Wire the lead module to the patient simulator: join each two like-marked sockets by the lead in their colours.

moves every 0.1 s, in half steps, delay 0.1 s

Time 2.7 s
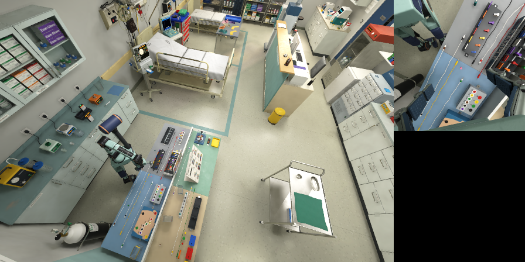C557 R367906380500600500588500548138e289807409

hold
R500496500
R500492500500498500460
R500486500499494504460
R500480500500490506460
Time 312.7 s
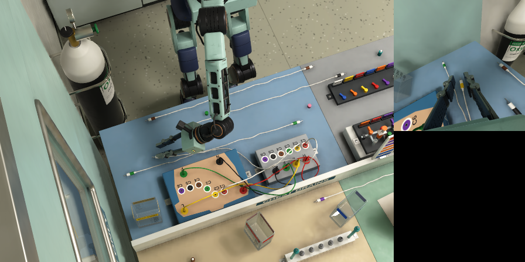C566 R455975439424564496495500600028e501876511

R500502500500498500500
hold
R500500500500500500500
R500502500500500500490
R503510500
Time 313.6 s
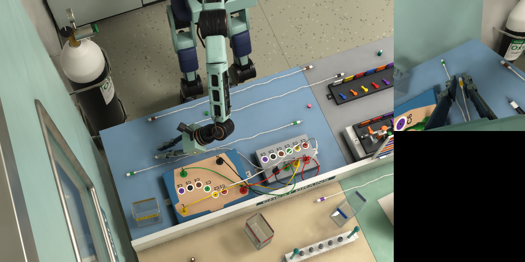C566 R455981439423564497495500600018e502882509

R503532497
R500524500
R500516500
hold
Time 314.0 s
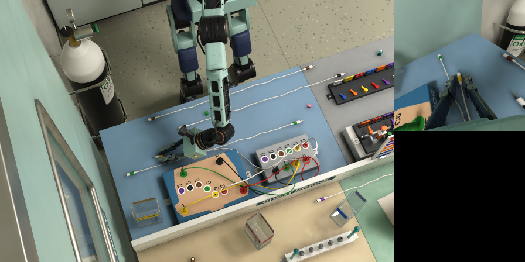C566 R456987439423564497495500600018e502885508

hold
R500508500500500500491
R500508500499500498491
R500508500500500497491
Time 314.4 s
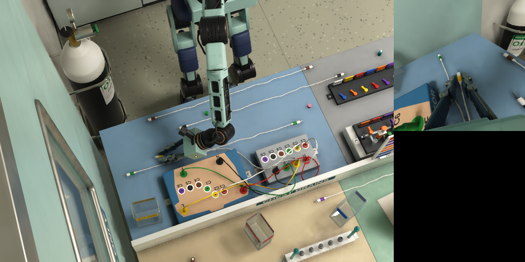C566 R455987439423563497496500600014e502886508

R502506496500498497489
hold
hold
hold
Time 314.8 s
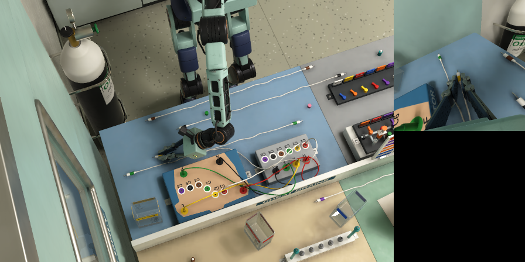C566 R455987439423564496495500600010e502885508

hold
R503502497
R503496497
R504484499497502497500
R506470501498504494500
R509460498495506488500
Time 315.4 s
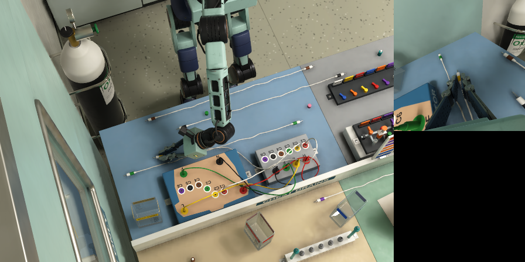C566 R456985439424565496496501600010e501882509

R511454494492510484500
R512448490488514479500
R517448483487514475500
R521450478486516473500
